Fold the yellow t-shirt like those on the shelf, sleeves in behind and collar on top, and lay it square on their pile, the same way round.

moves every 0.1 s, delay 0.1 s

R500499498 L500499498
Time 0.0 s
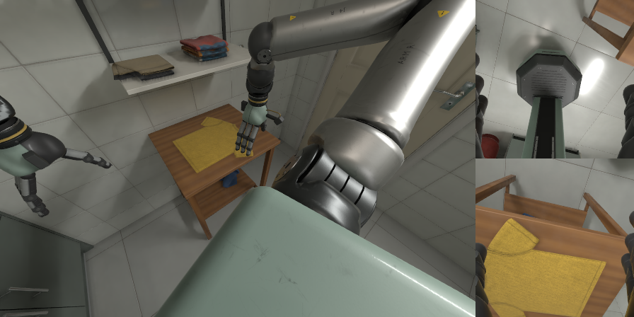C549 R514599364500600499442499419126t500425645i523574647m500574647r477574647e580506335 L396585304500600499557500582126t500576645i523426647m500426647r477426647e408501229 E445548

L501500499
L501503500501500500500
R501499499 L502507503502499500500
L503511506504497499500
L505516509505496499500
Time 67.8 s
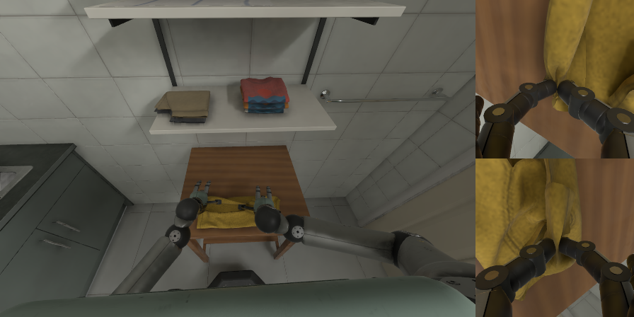C549 R526665326507582556510443582000t500493645i523577645m500510647r477579645e608615271 L460673337501581559498559419000t500512645i523423645m500495647r477423645e414635227 E497549

hold
hold
hold
hold
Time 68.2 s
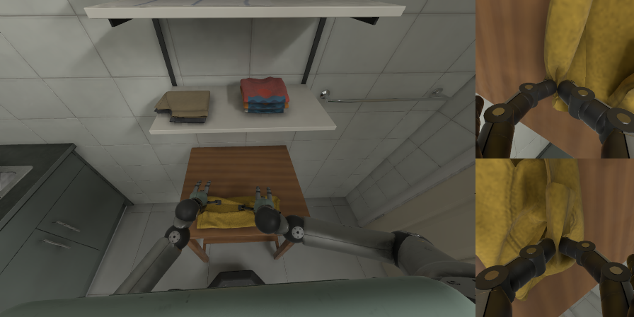C549 R526665326507583556511444582000t500493645i523577645m500510647r477579645e608615272 L460673337502581559498559419000t500512645i523423645m500495647r477423645e414635226 E497549

R499499500
hold
hold
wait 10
R499503499502501499500 L499501499503501500500
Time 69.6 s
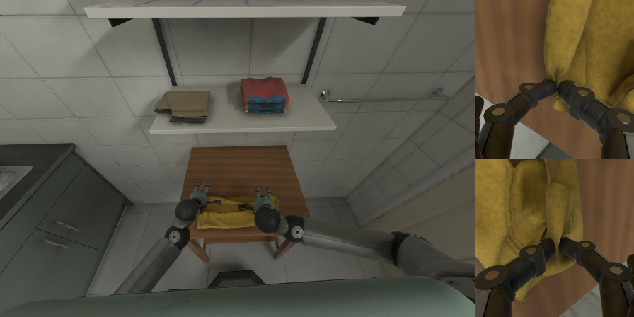C549 R526665326507583556511444582000t500493645i523577645m500510647r477579645e608615271 L460673337502581559498559419000t500512645i523423645m500495647r477423645e415635226 E497549

R499506498504503499500e500484527 L499503499505502500500
R499509498505504499500e497480533 L499505499507503500500
R500510497505504499500e494480532 L499505500508504500500e497497486
R501509497505503499500 L499504499507504500500e497498487
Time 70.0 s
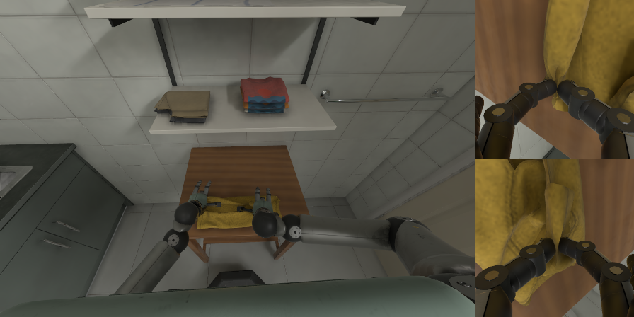C549 R526668326510580559513440579000t500493645i523577645m500510647r477579645e608609281 L459675337503577564496564423000t500512645i523423645m500495647r477423645e413634223 E497549

R501507498504503499500 L499503499506503499500
hold
R500501499
R500501498500500500500
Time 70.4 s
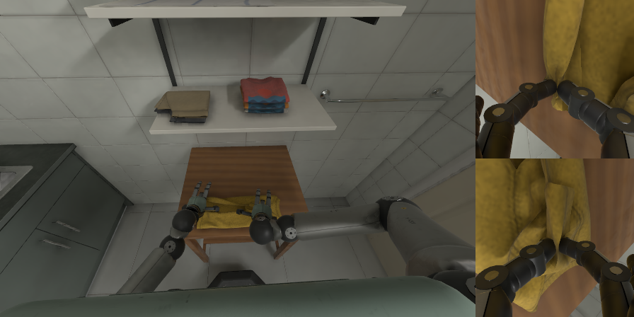C549 R526671326513577563516436575000t500493645i523577645m500510647r477579645e605604291 L459676338507571570493570429000t500512645i523423645m500494647r477423645e412633219 E497549

hold
R500499499
hold
hold
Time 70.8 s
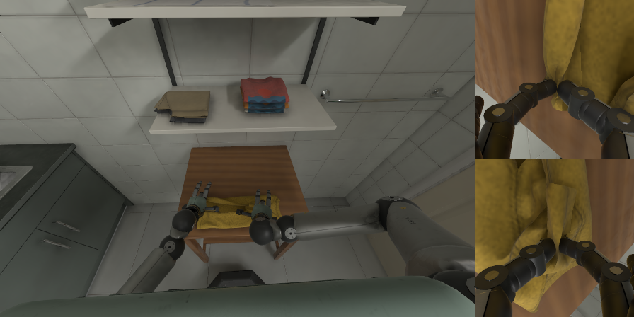C549 R526671326513577563516436575000t500493645i523577645m500510647r477579645e604604291 L459676338507571570493570429000t500512645i523423645m500494647r477423645e412633219 E497549

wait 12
R500498499 L500498499
R500497499499499500500t500521487i500505498m500465477r500504498 L500497500498500501500t500478487i500495498m500534475r500495498
R500497499498499501500t500502496i500513493m500488492r500513493 L500497500t500495496i500485492m500510492r500487493
R501498499498499501500t500485500i500521487m500510499r500517490 L500496500498500500500t500511500i500481489m500486499r500479487
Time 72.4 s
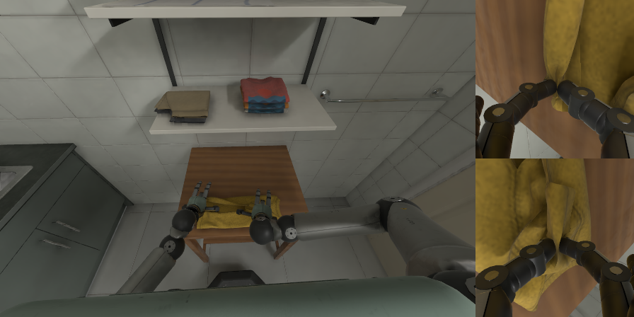C549 R526670326513577562515436576000t500493645i523578645m500510647r477579645e605604290 L459676338507572569493569428000t500512645i523422645m500494647r477422645e412634219 E497549

R501497499t500481500m500516499r500515491 L500496500497500500500t500515501i500483489m500480500
R499496499498499500500t500480501i500512491m500519501r500509493 L500496500497500500500t500517502i500487490m500478501r500488491
R498495497496498501500t500488501i500508494m500511501r500505496 L500494499496499500500t500510501m500488501r500492494
R500493494495497501500t500496500r500504496 L501491496493498500500m500496500
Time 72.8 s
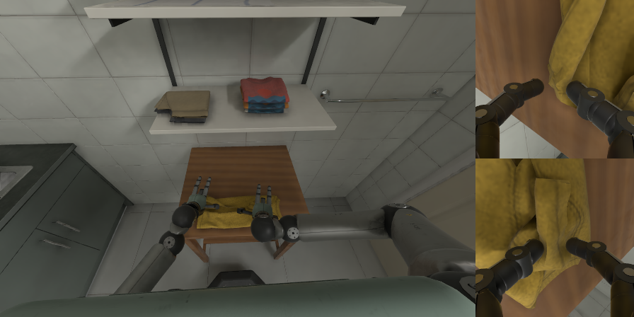C549 R526669326512579560514439578026t500478645i523598633m500521646r477596635e607607285 L459674338506575566493566425026t500522645i523402633m500479646r477402633e413634221 E497549

R500490494496496501500m500500501r500505496 L501490495492498501500t500503500m500501500
R501490494496496501500m500499500 L501490495493498501500t500501500
R500491495495496501500 L501491495493498500500t500499500
R500491495495496500500r500504496 L500491496492497500500t500499500
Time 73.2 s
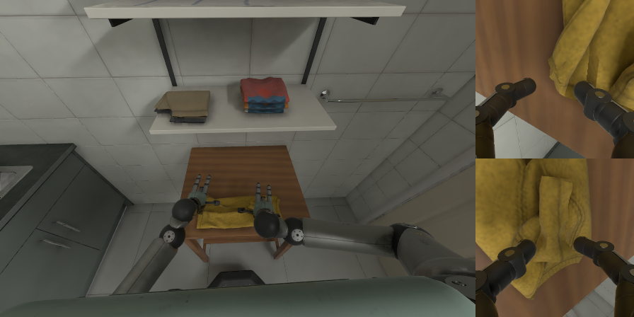C549 R526666324507583555511444582034t500473645i523603629m500525647r477598633e609613274 L459671336504581558494558419034t500527645i523398629m500475647r477397629e415635224 E497549

R498489499495495500500r500503497 L501488499492496500500
R500488505495494501500r500503497 L502486502493496500500
R501489507495493501500r500503498 L502486503494496500500
R502489508495493500500 L503486502493496500500
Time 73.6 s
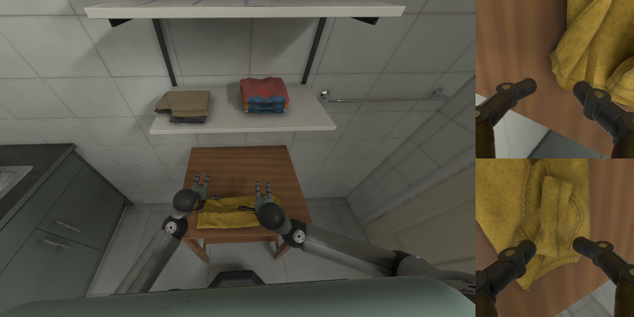C549 R526662324503587549505451587033t500473645i523603629m500524646r477599632e604623259 L460666336501587549499549413033t500526645i523398629m500476647r477397629e420637230 E497549

R502488508495493499500r500503497 L503486503493496500500
R503490507495494499500e468517482 L502487503494496500500
R502494504497496500500e479510489 L501491501496497500500
Re493503497
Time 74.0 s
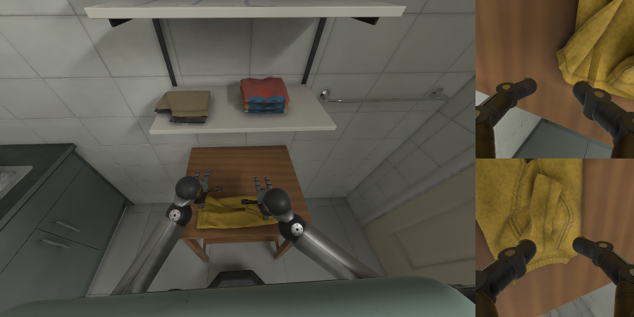C549 R527658327498591541496459591033t500473645i523603629m500524646r477602630e591632247 L461661337498592540504540409033t500526645i523398629m500476647r477397629e423637239 E497549

hold
hold
R500499500501507503500t500498500m500502500 L501499499501494497500t500498500m500502500
R499499500501513507500t500497500m500503500 L501499499502487494500t500497499m500504499
